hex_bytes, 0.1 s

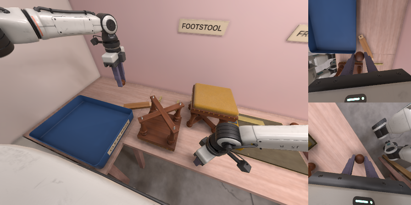R 220 548 144, 0 100 0, -88 0 -47, 36. L -178 329 475, 0 100 -1, 16 1 99, 36. Base. Camera 1311, 0 72 70, 100 0 0

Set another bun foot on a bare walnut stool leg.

7F58036F38027FC6F3CCA6FE7D07CE800800800CBA800800800
